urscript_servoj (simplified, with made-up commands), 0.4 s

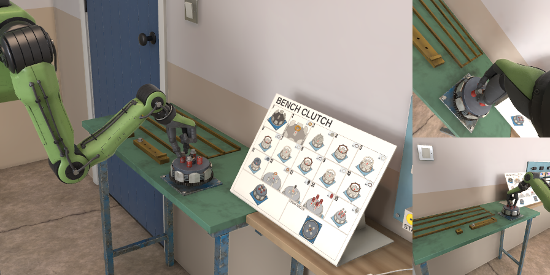R joints 9 -4 117 -88 -21, 506 -134 98, 6 -14 -99, 95 30 1, 8, tips 11 29 125, 19 61 126, 7 45 71, -10 41 63. Torso joints 714. Base. Camera -259 -1571 844, 47 79 -40, 86 -51 1
servoj([0.1611, -0.0753, 2.0478, -1.5372, -0.3686])
rq_move(233)
set_thumb([0.011, 0.029, 0.125])
set_index([0.019, 0.061, 0.126])
set_middle([0.007, 0.045, 0.071])
set_ring([-0.010, 0.041, 0.063])
set_torso([0.714])
set_base([0.000, 0.000, 0.0000])

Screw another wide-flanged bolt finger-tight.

rq_move(255)
set_thumb([0.012, 0.045, 0.123])
set_index([0.022, 0.045, 0.123])
set_middle([0.007, 0.045, 0.070])
set_base([0.000, 0.000, 0.0001])
